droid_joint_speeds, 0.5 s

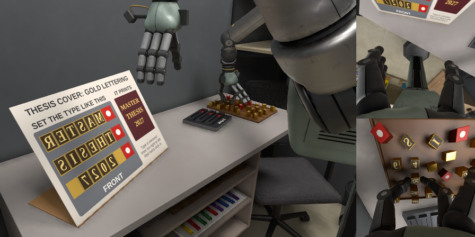R joints -33 120 -12 86 -46 29 -61, 393 -651 885, -7 1 -100, -96 29 7, 16, tips 0 -18 145, 23 102 129, 0 16 147, -23 102 129. L joints 145 20 -108 113 -71 48 -87, 408 51 1179, 0 0 -100, 0 -100 0, 126, tips 0 76 145, 23 -74 147, 0 -74 147, -23 -74 147. Torso joints 717. Base. Camera 147 613 1316, 35 -85 -39, -92 -38 1

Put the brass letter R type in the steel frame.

[0.07, 0.02, -0.03, 0.01, -0.03, 0.03, -0.01, 1.00, 0.000, 0.028, -0.011, 0.000, -0.023, 0.017, 0.000, -0.038, -0.017, 0.000, -0.023, 0.017, 0.00, 0.00, 0.00, 0.00, 0.00, 0.00, 0.00, 0.00, 0.000, 0.000, 0.000, 0.000, 0.000, 0.000, 0.000, 0.000, 0.000, 0.000, 0.000, 0.000, 0.000, 0.000, 0.000, 0.000]
